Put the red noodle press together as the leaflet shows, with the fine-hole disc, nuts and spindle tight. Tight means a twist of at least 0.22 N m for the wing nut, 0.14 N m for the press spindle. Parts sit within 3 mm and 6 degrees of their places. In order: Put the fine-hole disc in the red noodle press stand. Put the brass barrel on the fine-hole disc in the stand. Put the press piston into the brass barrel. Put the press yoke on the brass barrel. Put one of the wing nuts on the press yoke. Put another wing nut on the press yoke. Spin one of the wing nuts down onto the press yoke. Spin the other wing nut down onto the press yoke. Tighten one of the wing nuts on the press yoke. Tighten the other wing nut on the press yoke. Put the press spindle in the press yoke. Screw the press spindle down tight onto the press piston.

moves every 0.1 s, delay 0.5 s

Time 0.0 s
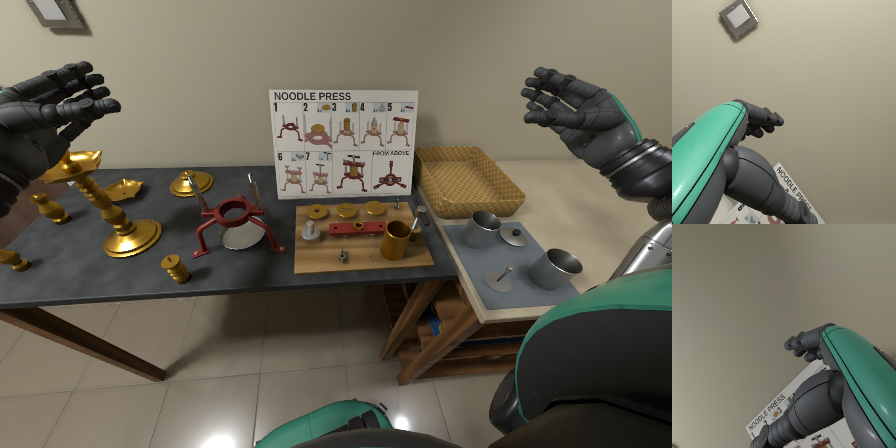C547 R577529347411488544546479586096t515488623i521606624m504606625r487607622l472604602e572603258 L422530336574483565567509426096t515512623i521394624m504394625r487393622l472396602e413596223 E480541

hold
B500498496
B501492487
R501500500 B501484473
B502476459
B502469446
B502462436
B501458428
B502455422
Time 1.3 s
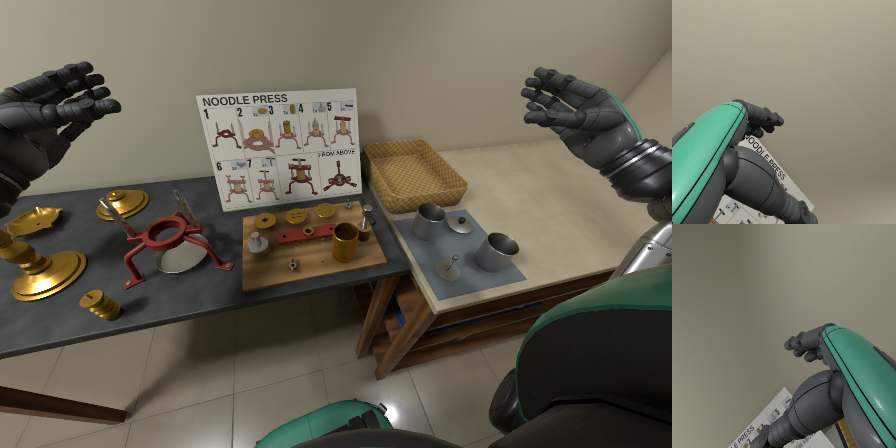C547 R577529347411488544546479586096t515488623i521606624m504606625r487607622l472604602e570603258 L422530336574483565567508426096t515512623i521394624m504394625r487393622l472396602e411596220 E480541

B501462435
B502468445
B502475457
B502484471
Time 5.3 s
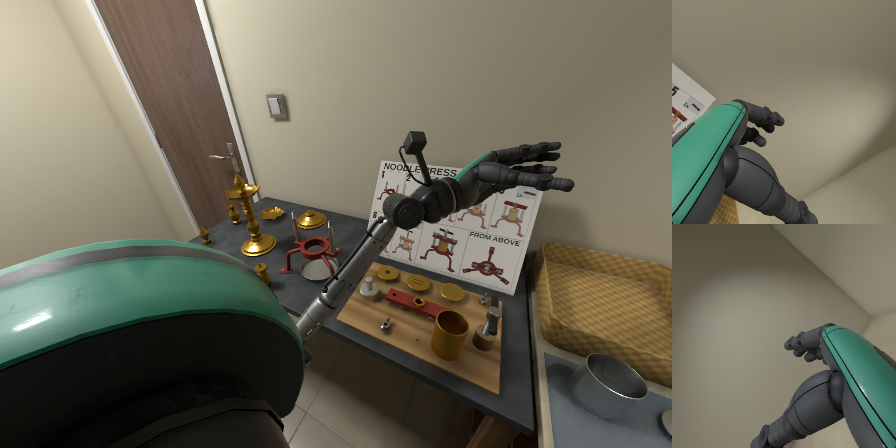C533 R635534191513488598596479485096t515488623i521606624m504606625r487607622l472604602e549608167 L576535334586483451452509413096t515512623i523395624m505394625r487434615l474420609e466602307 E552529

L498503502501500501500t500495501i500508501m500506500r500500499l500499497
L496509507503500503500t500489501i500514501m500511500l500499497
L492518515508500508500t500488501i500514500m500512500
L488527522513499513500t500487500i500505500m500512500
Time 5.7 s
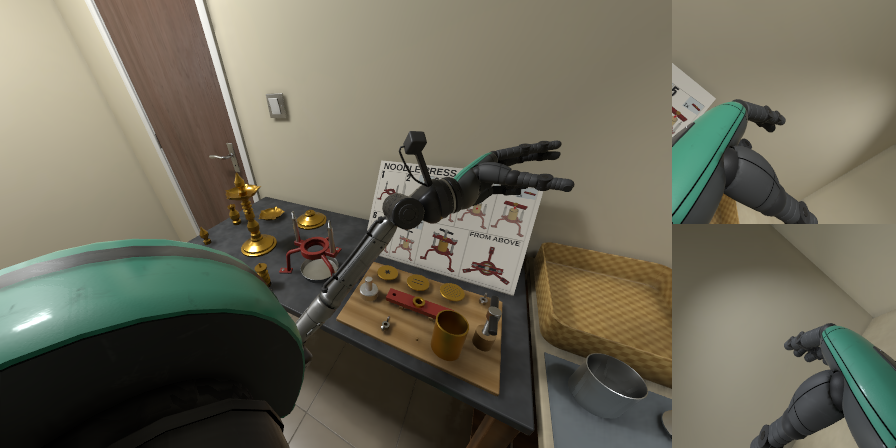C533 R635534191513488598596479485096t515488623i521606624m504606625r487607622l472604602e549608167 L576535334586483451452508413096t515512623i524395624m506394625r490460568l478462563e466602307 E552529

L485532526517499517500t500495500i500504500m500505500
L484534527520500520500t500495500m500505500
L486533525522502523500t500494500i500505500r500500499
L488532523523502524500t500498500i500501500r500500499
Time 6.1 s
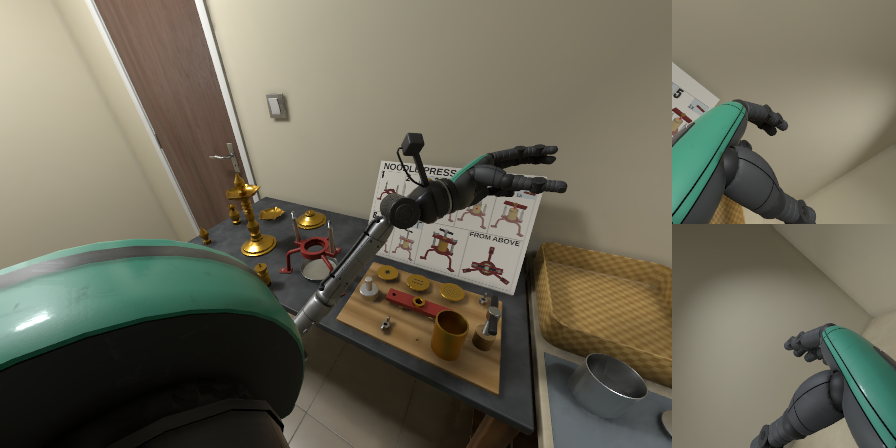C533 R635534191513488598596479485096t515488623i521606624m504606625r487607622l472604602e549608167 L575538336586487451452510413085t515504624i524406626m506402625r490460566l478461560e464601308 E552529

L490532520523503523500r501500500
L492533517523504523500r500500501
L494533514522504524500
L495534511522505525500
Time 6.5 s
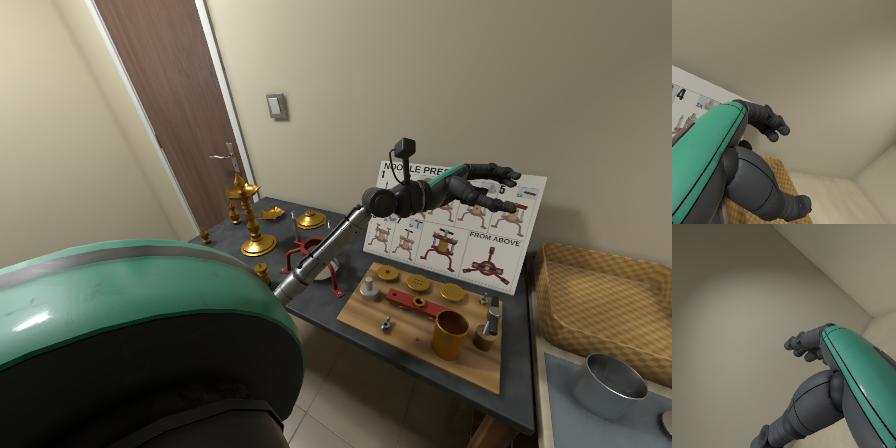C533 R635534191513488598596479485096t515488623i521606624m504606625r487607622l472604602e549608167 L569552346585520452449519416069t515495624i524412625m506411625r490460566l478461560e452594316 E552529

L497537508521505525500
L499539505520506525500
L502542502520507525500
L503545499519507525500
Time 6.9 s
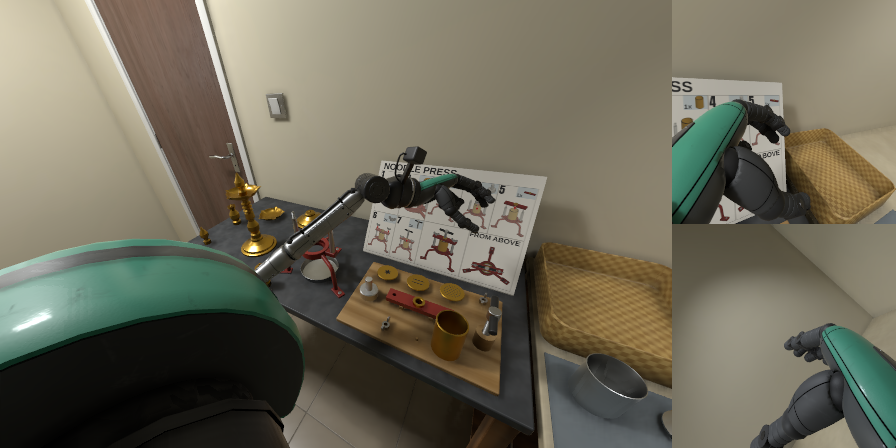C533 R635534191513488598596479485096t515488623i521606624m504606625r487607622l472604602e549608167 L565567354570560461437525426067t515494624i524413625m506412625r490460566l478461560e445583325 E552529

L504547498517507524500
L504547498514506521500
L503539498511505516500
L501529498507503511500
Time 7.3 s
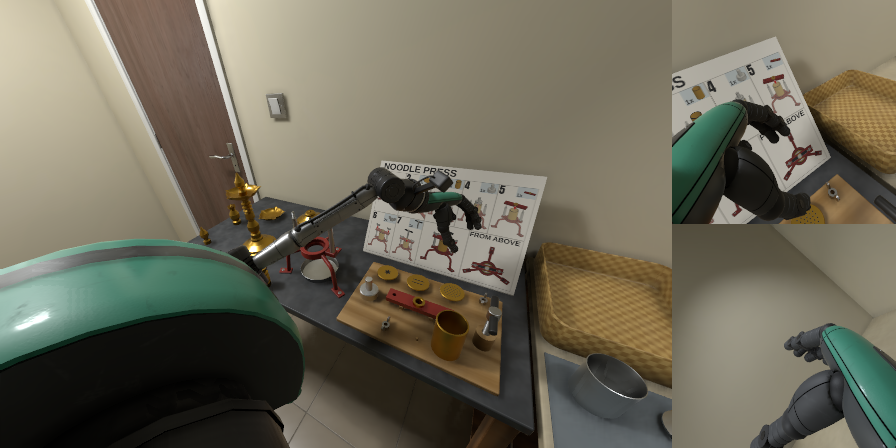C533 R635534191513488598596479485096t515488623i521606624m504606625r487607622l472604602e549608167 L563583358541588478424521439067t515494624i524412625m506412625r490460566l478461560e447576330 E552529

L501515499504501505500
L500507500502500502500
hold
hold
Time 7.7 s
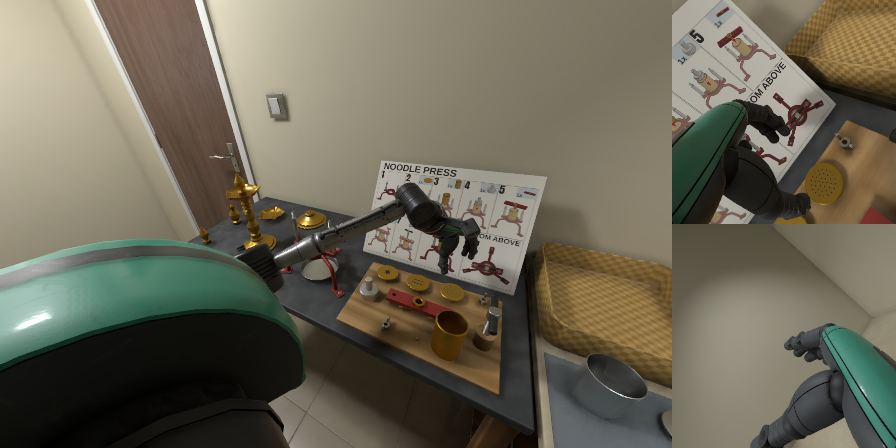C533 R635534191513488598596479485096t515488623i521606624m504606625r487607622l472604602e549608167 L563602358510599497414507450067t515494624i524412625m506412625r490460567l478461560e455575332 E552529

hold
hold
L500506498
L501514496
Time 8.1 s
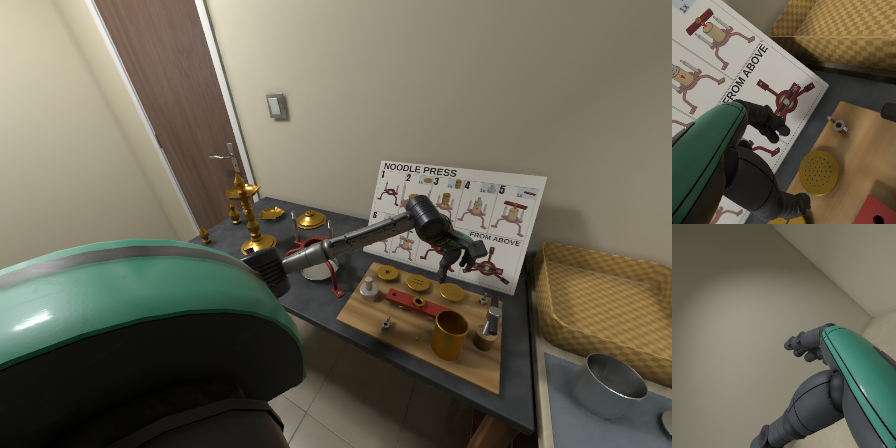C533 R635534191513488598596479485096t515488623i521606624m504606625r487607622l472604602e549608167 L563608358503600502413504452067t515494624i524412625m506412625r490460567l478461560e458577332 E552529

L501523493
L501525493
L500524495
L501520498
L500516500
L500512500
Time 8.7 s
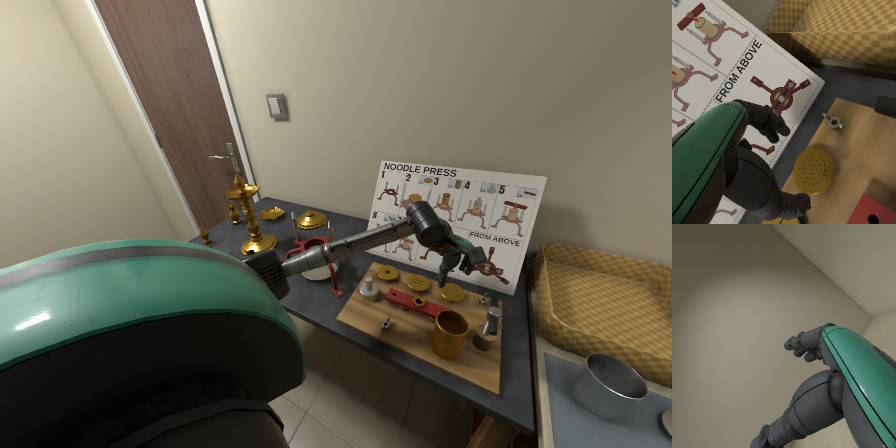C533 R635534191513488598596479485096t515488623i521606624m504606625r487607622l472604602e549608167 L563612357503600502413504452067t515494624i524412625m506412625r490460567l478461560e458578331 E552529

L500506500
hold
hold
hold
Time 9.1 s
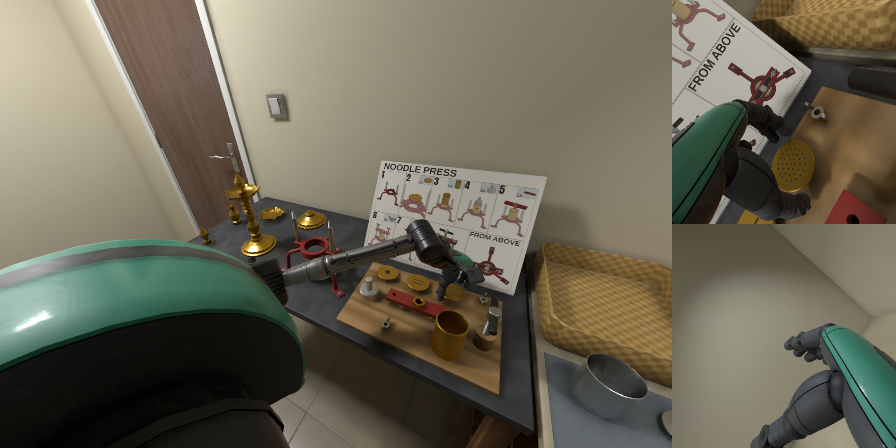C533 R635534191513488598596479485096t515488623i521606624m504606625r487607622l472604602e549608167 L563621355503600502413504452067t515494624i524412625m506412625r490460567l478461560e457581329 E552529

L500501500
L499499500t500496500i500503500m500503500
Lt500494500i500505500m500505500
L500498500i500505500
Lt500495500i500505500m501505500
Lt500499500i500501500m501500500
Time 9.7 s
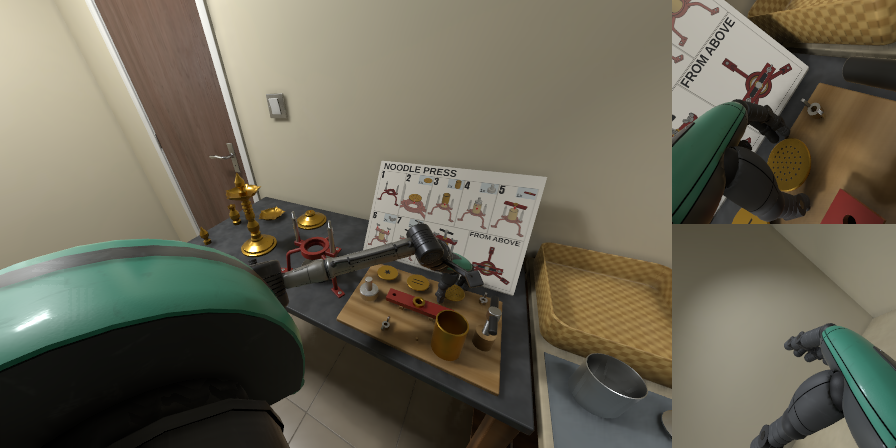C533 R635534191513488598596479485096t515488623i521606624m504606625r487607622l472604602e549608167 L563623356503600502413503452067t515494624i524412625m506412625r490460567l478461560e457582329 E552529

Lt500495500i500502500m500503500r500500498l501500499
Lt500494500i500503500r500500497l501500497
hold
Lt500494500i499504500m500503500r500500497l500500497
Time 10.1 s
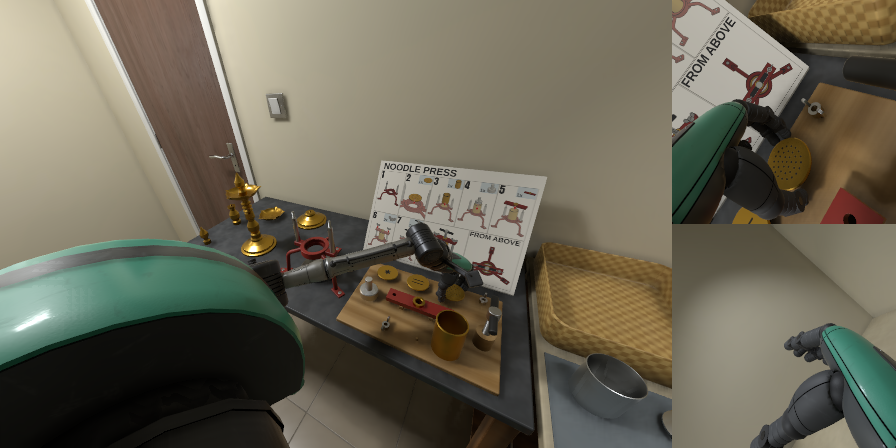C533 R635534191513488598596479485096t515488623i521606624m504606625r487607622l472604602e549608167 L563622356503600502413503452057t515489624i524417625m506417625r490460567l478461560e457582328 E552529

Lr500500497
Lm500504499r500500497l500500498
Lr500499498l500499498
L500495500
L500487500
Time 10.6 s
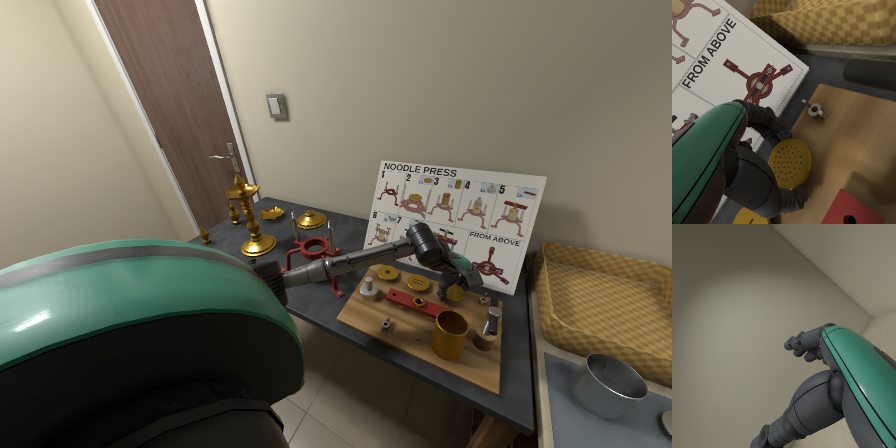C533 R635534191513488598596479485096t515488623i521606624m504606625r487607622l472604602e549608167 L563622356503600502413504452053t515487624i524419625m506419626r490460564l479461557e457582328 E552529

L500474500m500502500r500499499
L499461500
L496452501
L489448504
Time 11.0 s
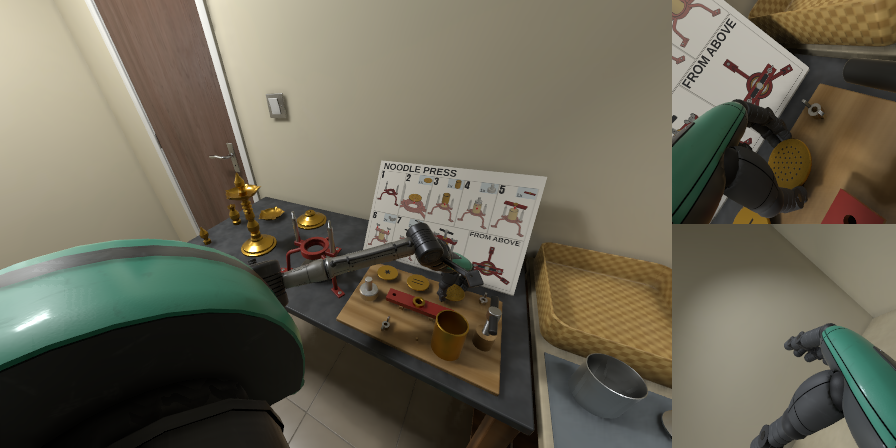C533 R635534191513488598596479485096t515488623i521606624m504606625r487607622l472604602e549608167 L563622356503600502413504452053t515487625i523420626m506419625r490460560l478460554e457582328 E552529

L480451507
L470455510
L461464513
L454472516
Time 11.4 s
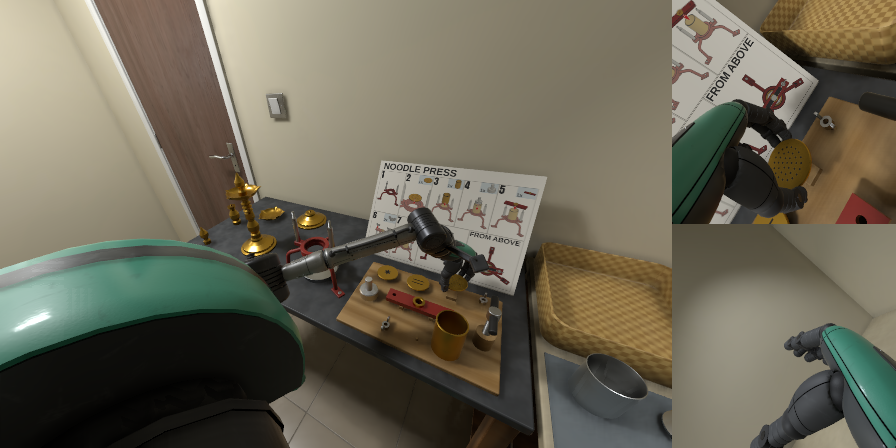C533 R635534191513488598596479485096t515488623i521606624m504606625r487607622l472604602e549608167 L563611356503600502413504452053t515487625i523420626m506419626r490459559l478460554e457579330 E552529

L450478517e451464499
L448482518499499500500
L453485516
L466488511499500501500e468459492
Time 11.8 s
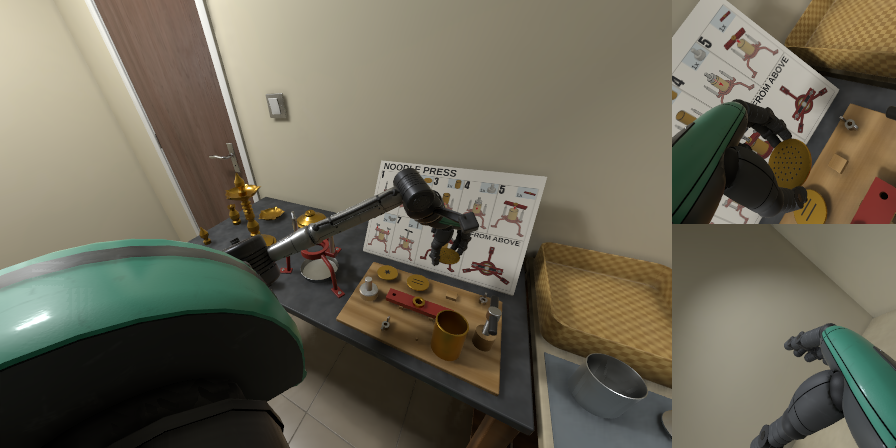C533 R635534191513488598597479485096t515488623i521606624m504606625r487607622l472604602e549608167 L554592359503600502413504452053t515487625i523420626m506419626r490459559l478460554e453572334 E552529

L476490508e485495492
L479493508
L475493509
L465489512
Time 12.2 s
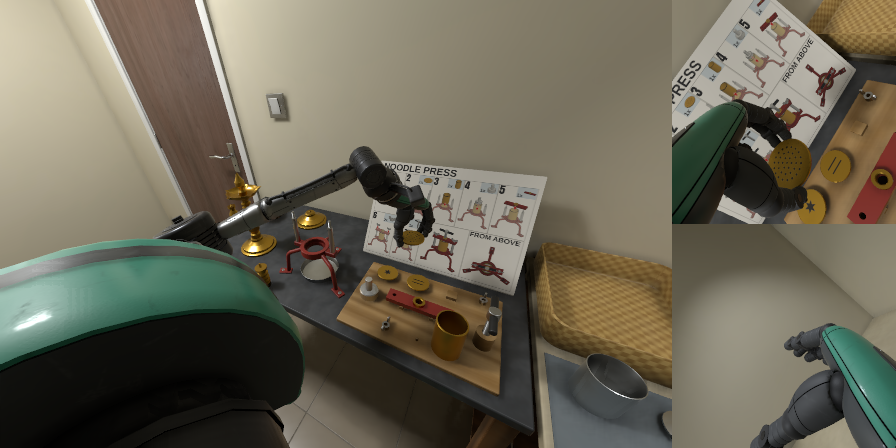C533 R635534191513488598596479485096t515488623i521606624m504606625r487607622l472604602e549608167 L535584365504600502413504451053t515487625i523420626m506419626r490459559l478460554e434558334 E552529

L454486516
L448484518
L448484518
L449484518
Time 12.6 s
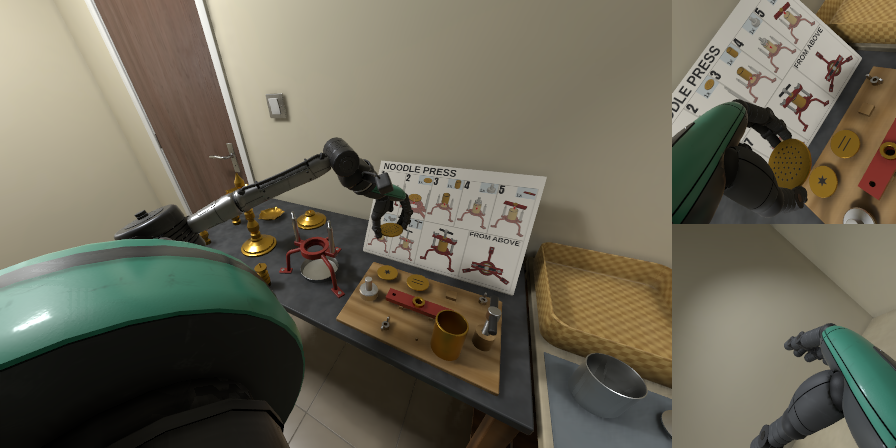C533 R635534191513488598597479485096t515488623i521606624m504606625r487607622l472604602e549608167 L524580369503600501413504451053t515487625i523420626m506419626r490459559l478460554e424552330 E552529

L449485518500499501500
L450488517
L452494516
L460504514
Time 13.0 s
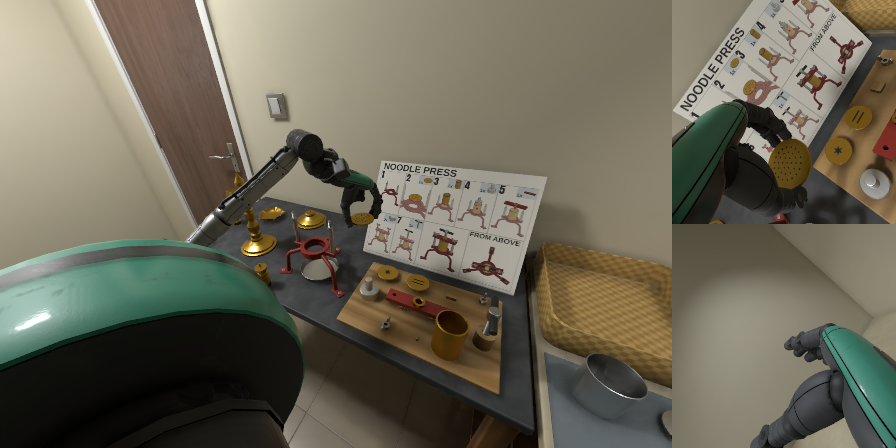C533 R635534191513488598596479485096t515488623i521606624m504606625r487607622l472604602e550608167 L507574375504600501413504451053t515487625i523420626m506419626r490459559l478460554e422565324 E552529

L469513511
L482517507
L492516503
L498510501
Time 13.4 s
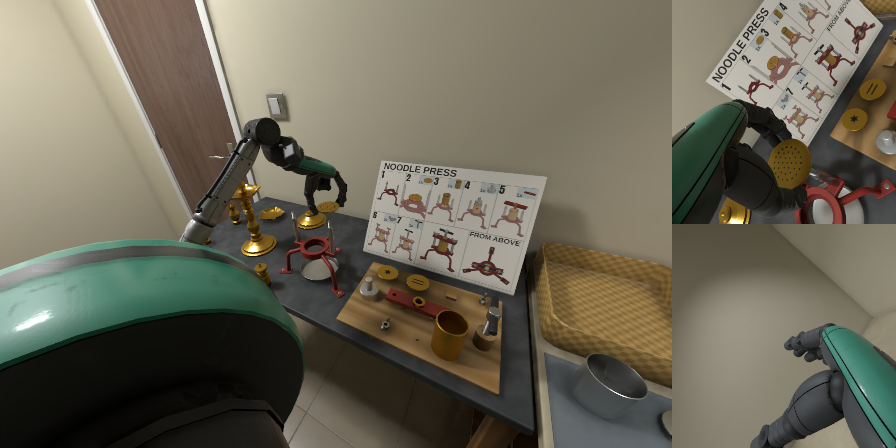C533 R635534191513488598596479485096t515488623i521606624m504606625r487607622l472604602e549608167 L486569382504600502413504450053t515487625i523420626m506419626r490459559l478460554e421570320 E552529

hold
L500500500
hold
hold
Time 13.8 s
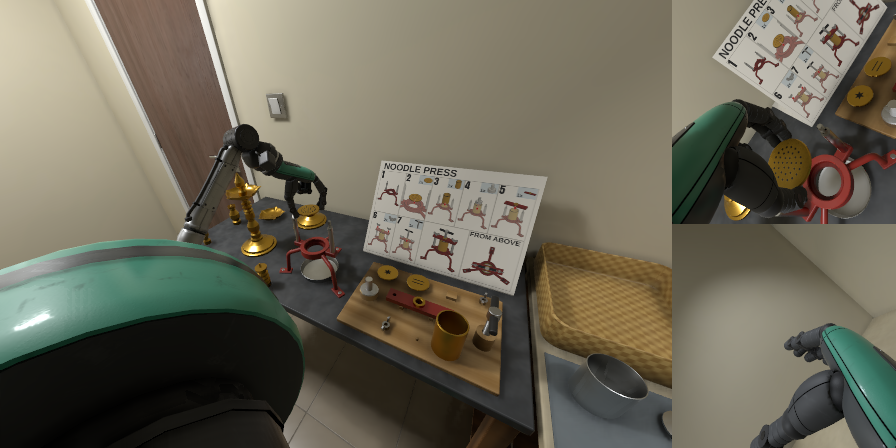C533 R635534191513488598596479485096t515488623i521606624m504606625r487607622l472604602e550608167 L476573386503600501413504450053t515487625i523420626m506419626r490459559l478460554e420574316 E552529

L501506502
L503514503
L502523503e498507492
L501528502e498509490
L500531500e498512487
L500532499
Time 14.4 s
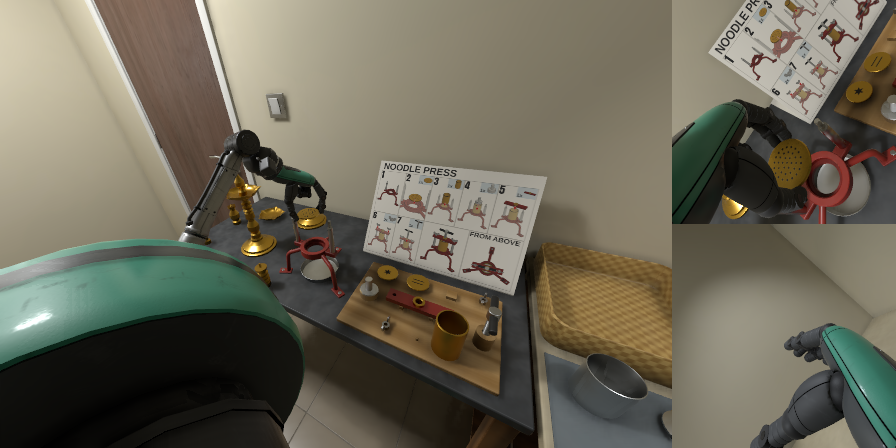C533 R635534191513488598596479485096t515488623i521606624m504606625r487607622l472604602e549608167 L475575386503600501413503450053t515487625i523420626m506419626r490459559l478460554e420575316 E552529

L500529500
L500524500
L501516500
L500511500
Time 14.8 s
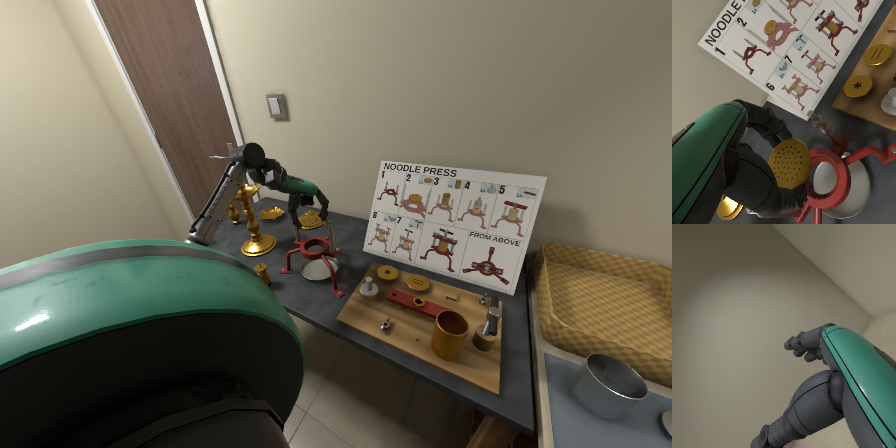C533 R635534191513488598596479485096t515488623i521606624m504606625r487607622l472604602e549608167 L476583387503600501413503450053t515487625i523420626m506419626r490459559l478460554e420578313 E552529

L500508500
L500507500
L500504500
hold
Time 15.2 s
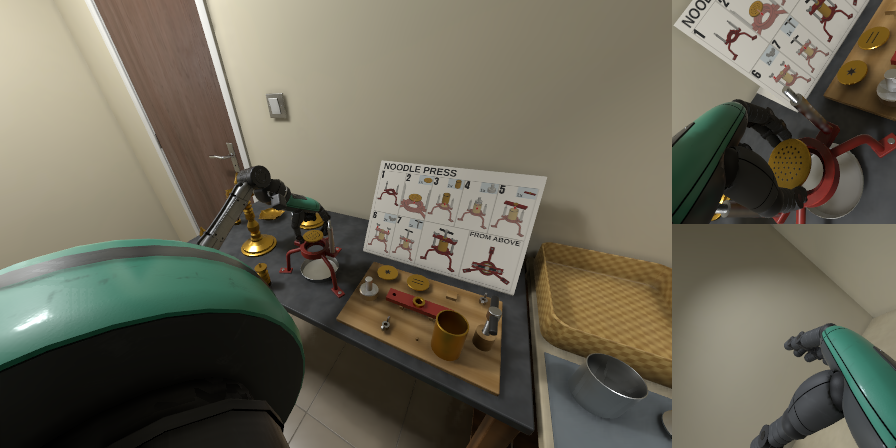C533 R635534191513488598596479485096t515488623i521606624m504606625r487607622l472604602e549608167 L476595387503600501413503450053t515487625i523420626m506419626r490459559l478460554e420582309 E552529

hold
Lt500497500i500502500m500501500
Lt501500500i500501500m500501500
Lt500501500i500499500m500499500
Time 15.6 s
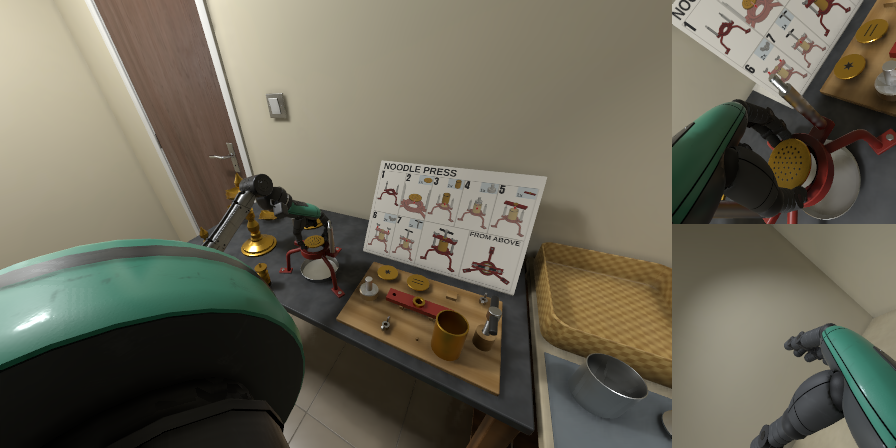C533 R635534191513488598596479485096t515488623i521606624m504606625r487607622l472604602e549608167 L476599387503600501413503451053t515487625i523420626m506419626r490459559l478460554e420584307 E552529

Lt500502500i500498500m500498500
Lt500503500i500497500m500497500
Lt500504500i500497500m500497500
Lt500505500i500497500m500497500
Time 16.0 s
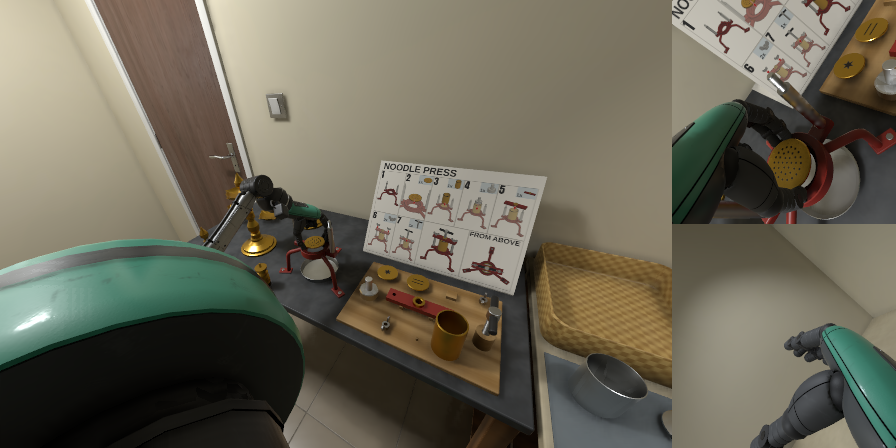C533 R635534191513488598596479485096t515488623i521606624m504606625r487607622l472604602e549608167 L476599387503600501413503450053t514487625i524419626m506419626r490459559l478460554e420584307 E552529

Lt500505500
L500497500t500503500r500500501l500500501
L500491500t501500500r500500502l500500502
L500483500r500501503l500501502
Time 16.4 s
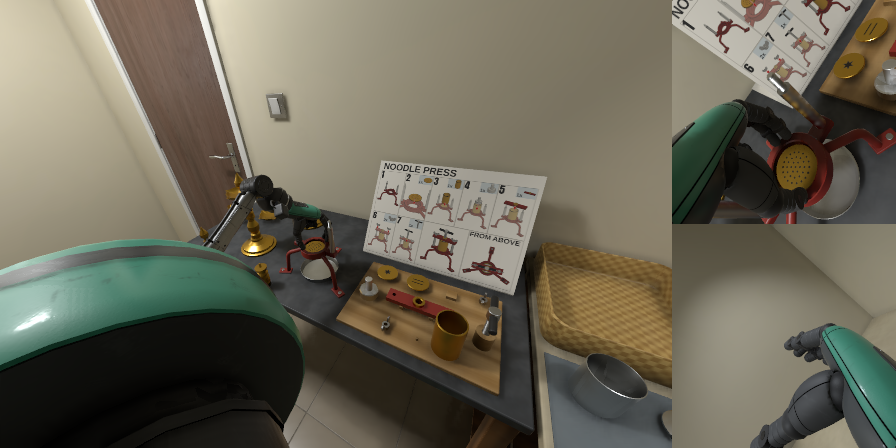C533 R635534191513488598596479485096t515488623i521606624m504606625r487607622l472604602e549608167 L476599387503600501413503450058t514489625i524416626m506416626r490459559l478460554e420584307 E552529

L500476500r500502503l501501503
L500468500t500499500r500501503l501501503
L500461500l500500502
L500461500r500500502l500500502
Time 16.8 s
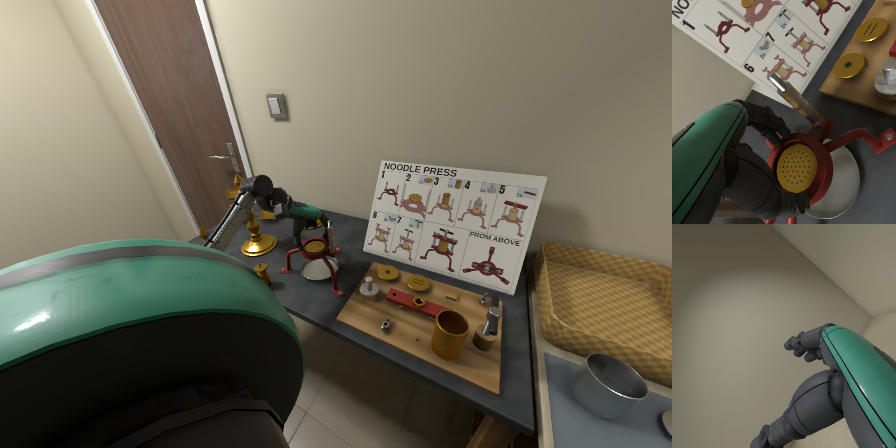C533 R635534191513488598596479485096t515488623i521606624m504606625r487607622l472604602e549608167 L476598387503600501413503450064t514493625i524415626m506414626r490459560l478460555e420583308 E552529

L500464500r500500502
L500472500
L500480500
L500488500
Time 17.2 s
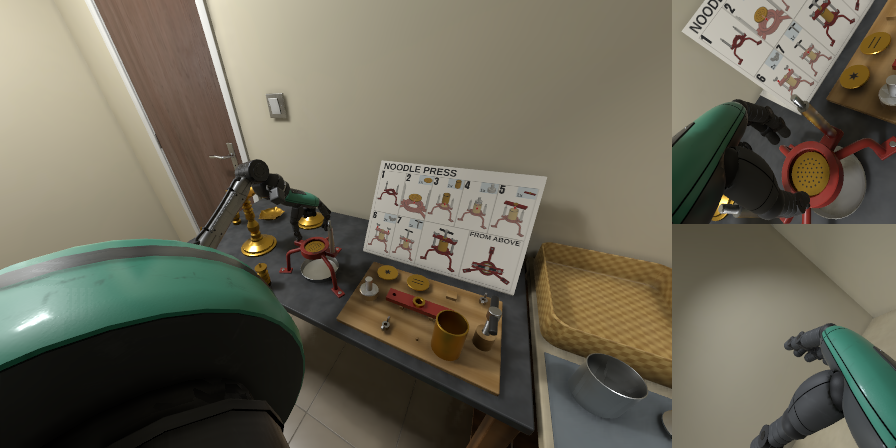C533 R635534191513488598596479485096t515488623i521606624m504606625r487607622l472604602e549608167 L476589387503600501413503450063t515492625i524415626m506414626r490460564l479461558e420581310 E552529

hold
hold
hold
L505502495501500499500t500506500i500494500m500494500
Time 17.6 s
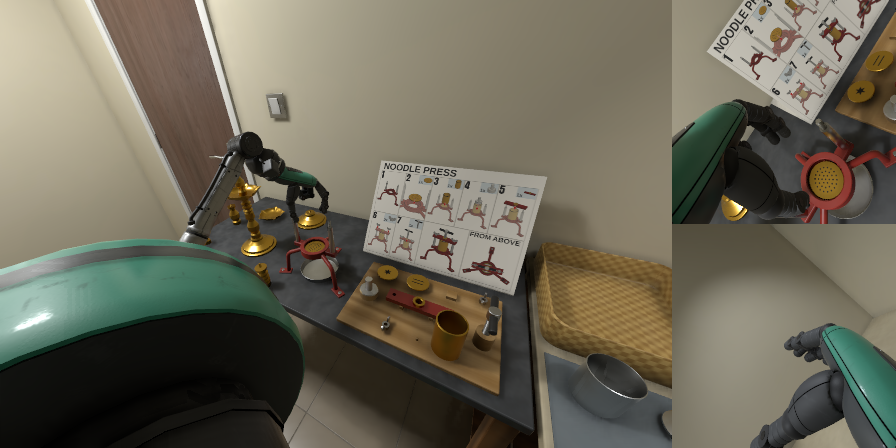C533 R635534191513488598596479485096t515488623i521606624m504606625r487607622l472604602e549608167 L476575387503600502413503450063t515492625i524415626m506414626r490460566l479461559e420574317 E552529

L511504488502500499500t500509500i500491500m500491500
L521506479504500498500
L529508473507499497500e499519481
L536511468510498496500e499523476
L541513467512498495500
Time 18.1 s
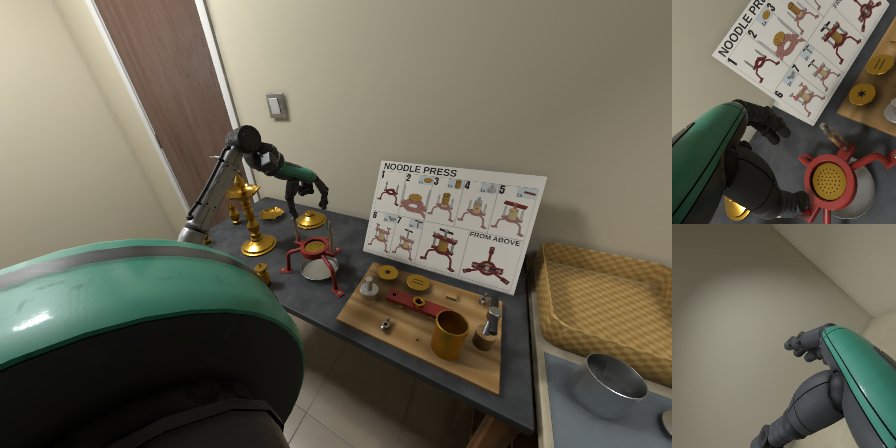C533 R635534191513488598596479485096t515488623i521606624m504606625r487607622l472604602e549608167 L476573387503600501413503450063t515492625i524414626m506414626r490460566l479461559e420574317 E552529

L546515471512498494500
L549514477510498494500
L550514479506498496500
L549513477501498496500
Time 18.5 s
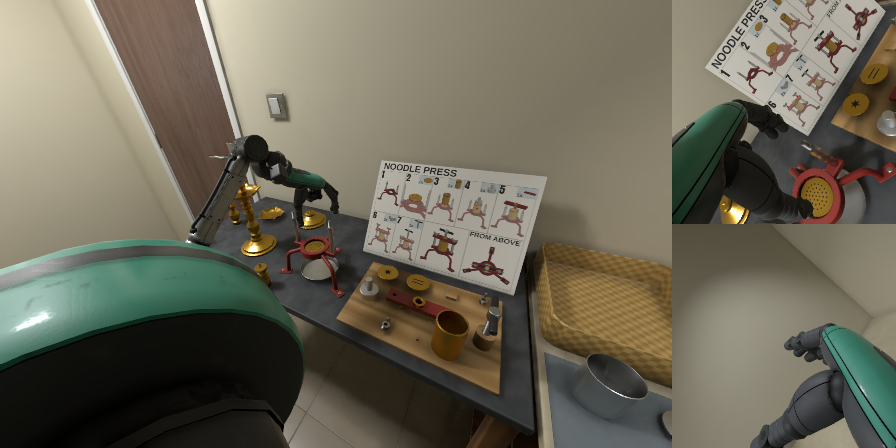C533 R635534191513488598596479485096t515488623i521606624m504606625r487607622l472604602e549608167 L484576380505600507414508450080t515501625i524406626m506405626r490460566l479461559e420579312 E552529

L547511473496499496500
L544511469491499496500
L541511467486499496500
L539511466482500495500
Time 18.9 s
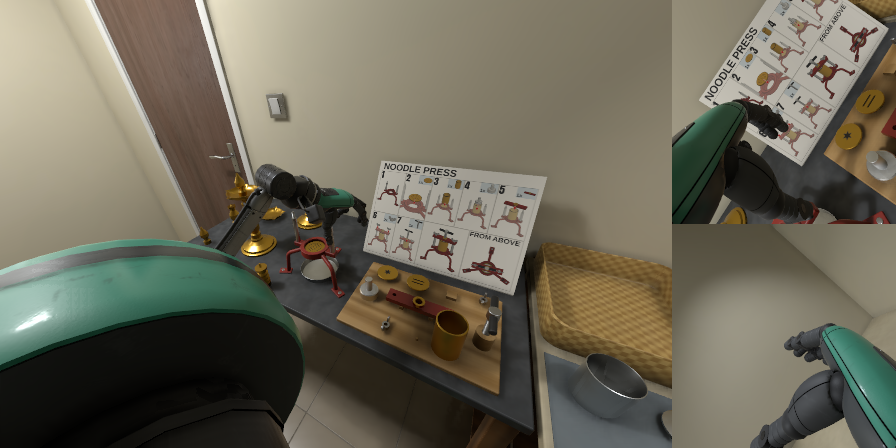C533 R635534191513488598596479485096t515488623i521606624m504606625r487607622l472604602e549608167 L502581370512597523416522450081t515501625i524406626m506405626r490460566l479461559e421587304 E552529

L535511464478501494500
L532511461475501494500
L526510459475501494500
L521509459477502494500
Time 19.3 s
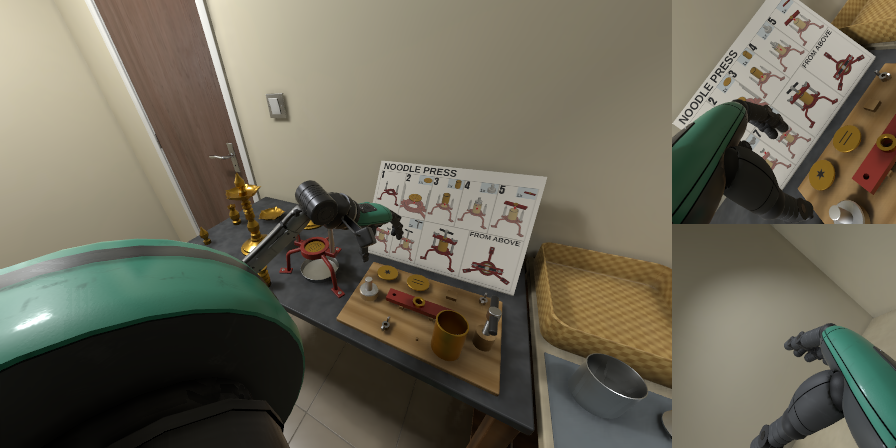C533 R635534191513488598596479485096t515488623i521606624m504606625r487607622l472604602e549608167 L521586359516597520419524447081t515501625i524406626m506405626r490460566l479461559e426588308 E552529

L518509462480502495500
L516508466484501496500
L514507475489500497500
L511504485494500498500
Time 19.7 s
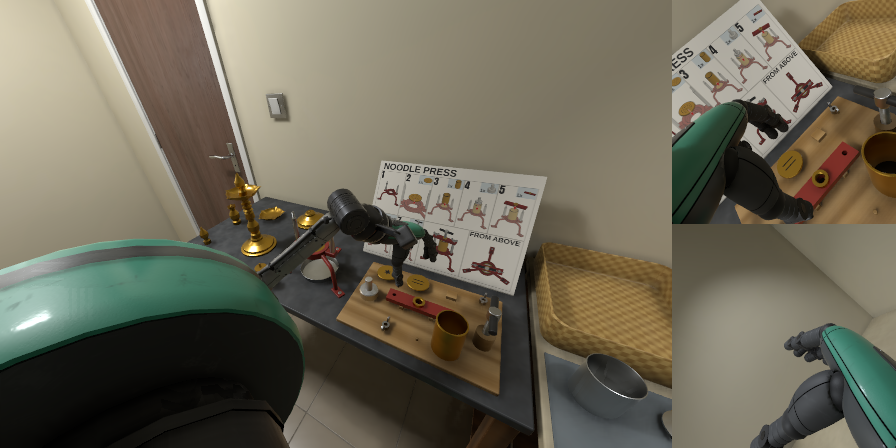C533 R635534191513488598596479485096t515488623i521606624m504606625r487607622l472604602e549608167 L535591343523597492420514442081t515501625i524406626m506405626r490460566l479461559e435591312 E552529

L506502494497500499500
hold
L500500500
hold
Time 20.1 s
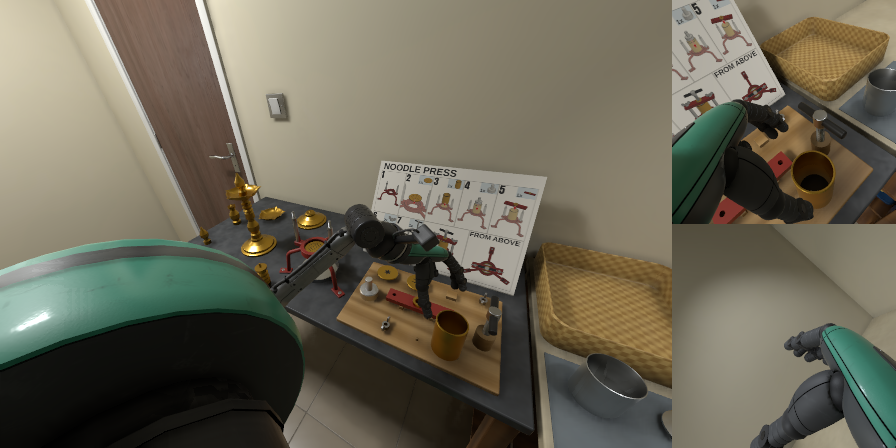C533 R635534191513488598596479485096t515488623i521606624m504606625r487607622l472604602e549608167 L544594326528589465419502441081t515501625i524406626m506405626r490460566l479461559e440596308 E552529

hold
L498505500t500496500i500503500m500504500
L497512501
L497519501t500499500i500499500m500500499
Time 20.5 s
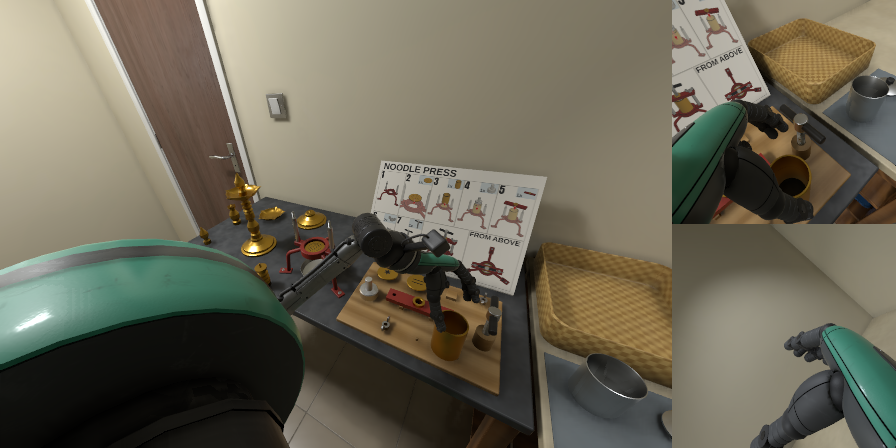C533 R635534191513488598596479485096t515488623i521606624m504606625r487607622l472604602e549608167 L547596322530586460420500441081t515501625i524406626m506405626r490460566l479461559e442598307 E552529

L499521501t500492500i500503500m500504499r500500499l500500499
L499520500t500499500i500500499m500501500r499500500l501500500
L500516500t500492500i500504500m500505500r500500499l500500499
L500512500t500503500i500500499m500499501r500500501l500500501
L500509500i500501500m500499500
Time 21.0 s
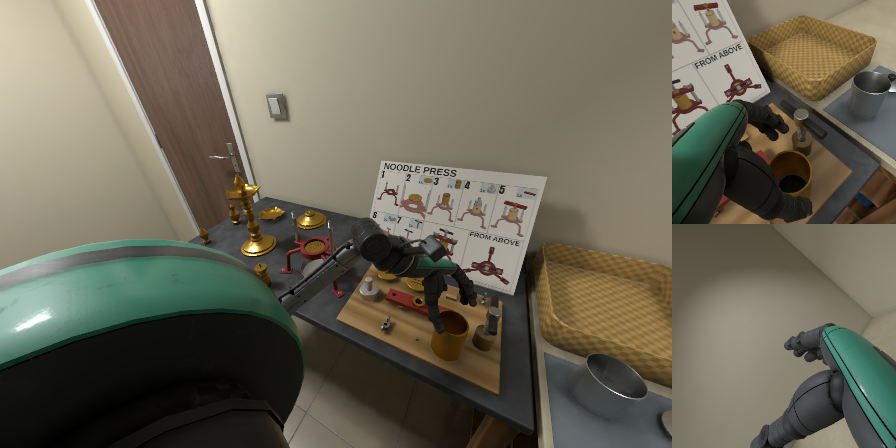C533 R635534191513488598596479485096t515488623i521606624m504606625r487607622l472604602e549608167 L546599322530586460420500441075t515498625i524408626m506409626r490460566l479461559e441598306 E552529

L500506500i500499500
hold
hold
Lt500499500i500503500m500503500
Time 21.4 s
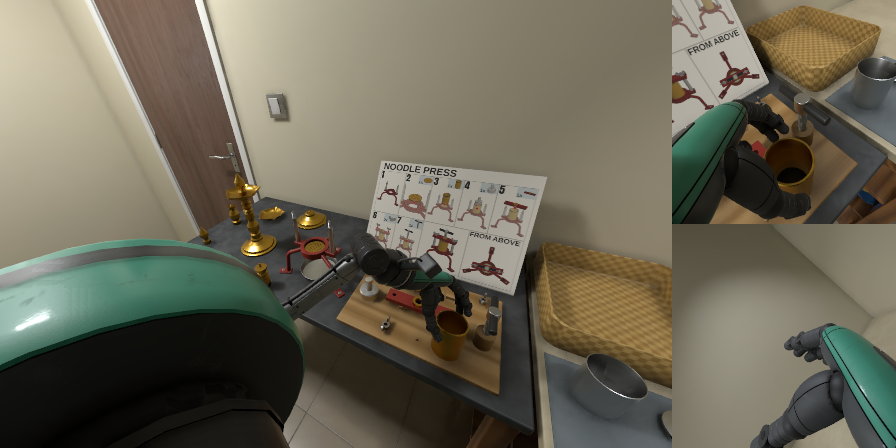C533 R635534191513488598596479485096t515488623i521606624m504606625r487607622l472604602e549608167 L546607322530586460419500441067t515493625i524410625m506411625r490460565l479461559e438599302 E552529

Lt500497500i500505500m500505500
Li500505500m500505500
Lt500497500i500505500m500505500
Lt500497500i500505500m500505500
Lt500497500i500505500m500505500
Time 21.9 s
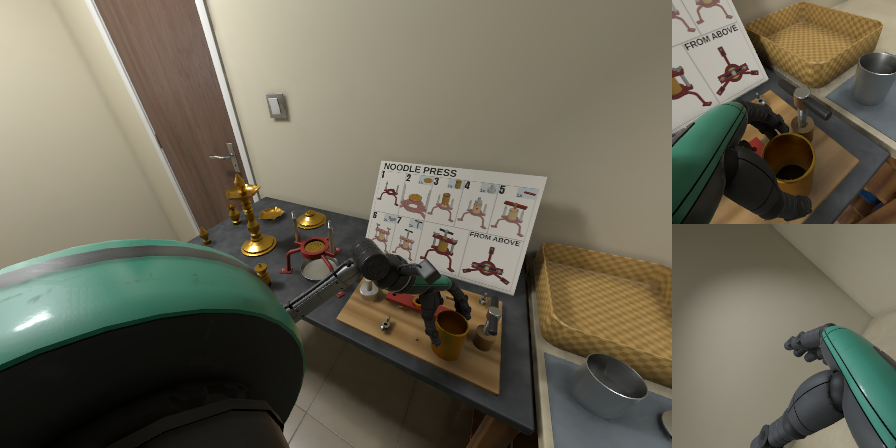C533 R635534191513488598596479485096t515488623i521606624m504606625r487607622l472604602e549608167 L546608322530586460419500441073t515497625i524409625m506410625r490460566l479461560e438599301 E552529

Lt500497500i500505500m500505500
Lt500497500i500499500m501500500
Lt500497500i500499500m500498500
Lt500496500i500498500m500498500
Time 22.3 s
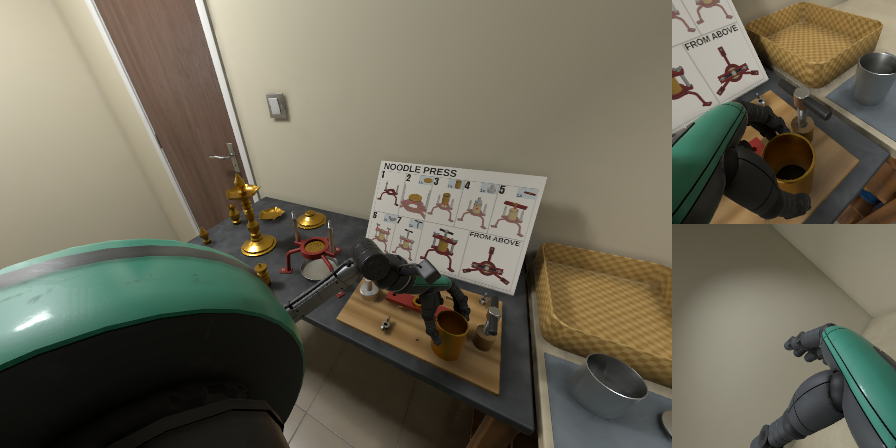C533 R635534191513488598596479485096t515488623i521606624m504606625r487607622l472604602e549608167 L546608322530586460419500441063t515494625i524416625m506416625r490460566l479461560e438599301 E552529

Lt500496500
Lt500496500
Lt500498500i500502500m500502500r500500499
Lt500491499i500505500m500505499r500499498l500500498
Lt501483497i499509499m500509498r500500497l501500497
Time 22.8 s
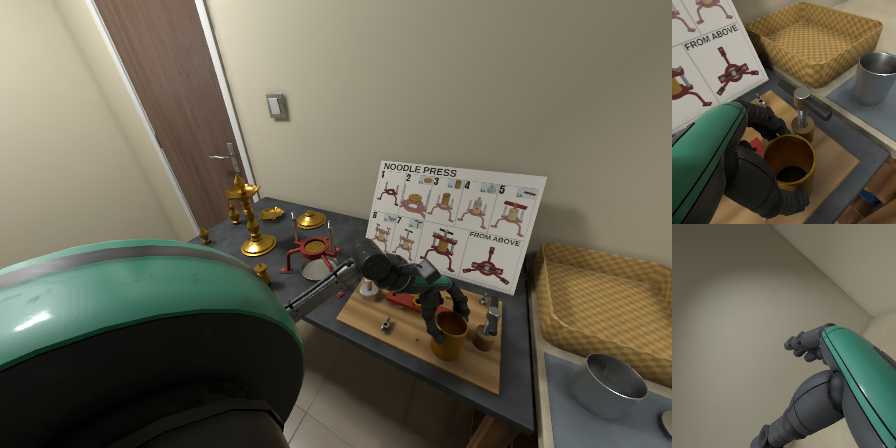C533 R635534191513488598596479485096t515488623i521606624m504606625r487607622l472604602e549608167 L546608322530586460419500441057t515489625i524417625m506418625r490460566l479461560e438599301 E552529

Lt501478496i499510499m500510498r500500497
Li499510499r500500497l501499497
Lt501478496i499512499m500512498r500500497
Lr500500497l500500498
Lt502478496r500500497l500500498
Ll500500498
Lm500511498r500499497l500499498
L500495500
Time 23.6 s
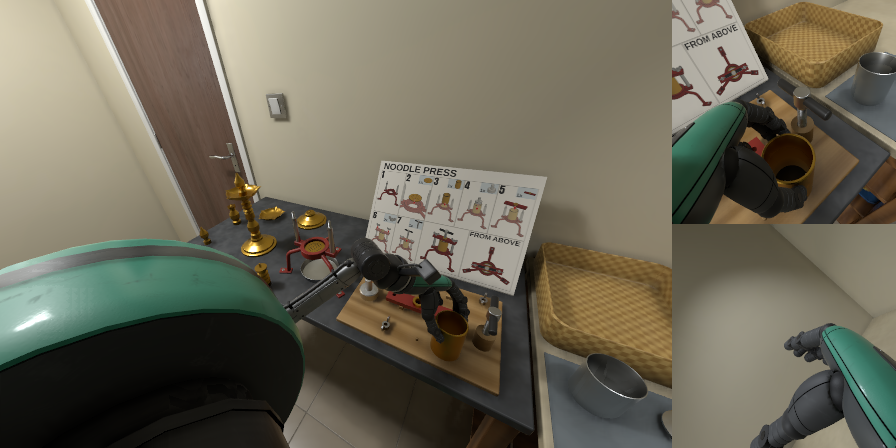C533 R635534191513488598596479485096t515488623i521606624m504606625r487607622l472604602e549608167 L546608322530586460419500441052t515486624i524419625m506419625r490460562l479460556e438599301 E552529

L500488500
L500475500500499500500r499499499l500499498
L500462501501497501500
L503452504501495502500
L506448508501493502500r500499499
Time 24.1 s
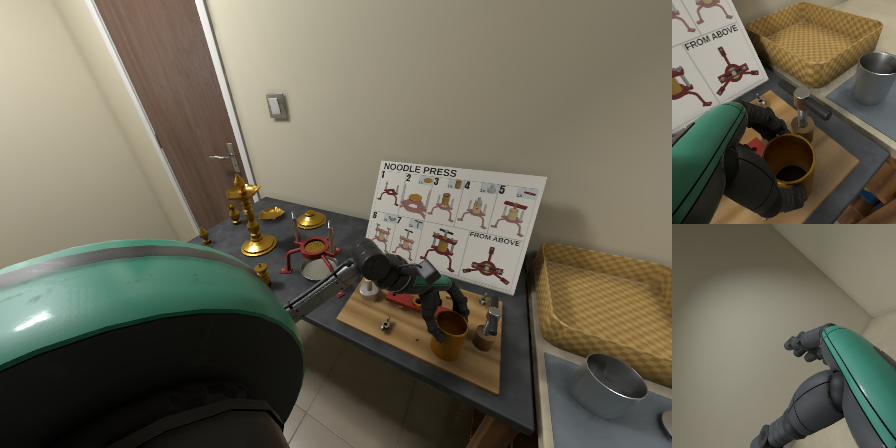C533 R635534191513488598596479485096t515488623i521606624m504606625r487607622l472604602e549608167 L546608322530587460419500441051t515486624i524420625m506420625r490459558l479459553e438599301 E552529

L505447511501491502500
L501447512502489502500e529485529
L492451516502487502500
L481457521502486502500
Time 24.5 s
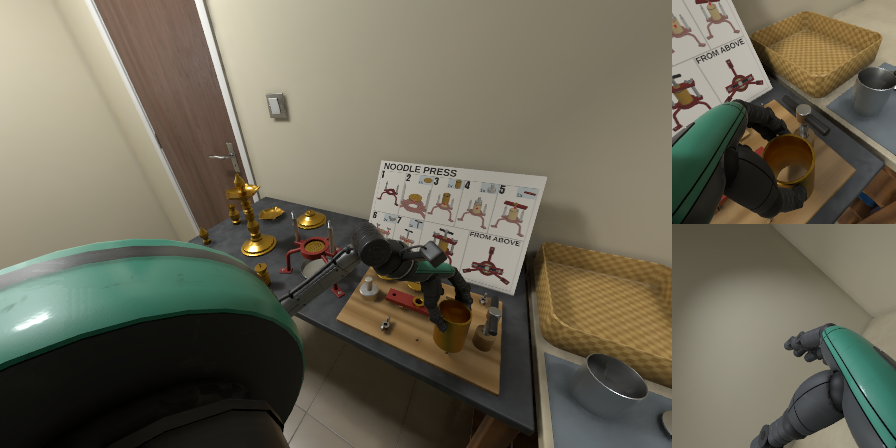C533 R635534191513488598596479485096t515488623i521606624m504606625r487607622l472604602e549608167 L546598323530587461421500438051t515486624i524420625m506420625r490458557l478458551e440598305 E552529

L471466527501486502500
L465474531501486502500e479479515
L462481533501485502500e465476511
L461486534501484502500e462479506
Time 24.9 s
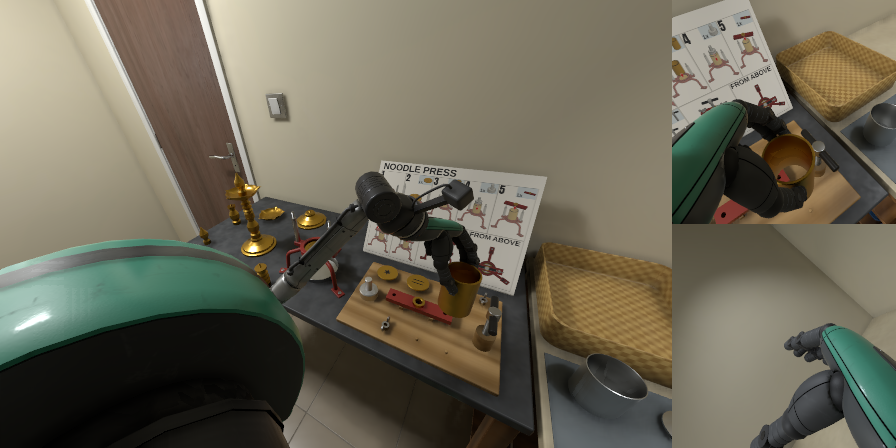C533 R635534191513488598596479485096t515488623i521606624m504606625r487607622l472604602e549608167 L547577327533589467430499428051t515486624i524420625m506420625r490458556l478458551e450593317 E552529

L460488533501483501500e472490498
L459491532501483501500e474494494
L459490532501483500500e476494493
L458490532501483500500e481497492
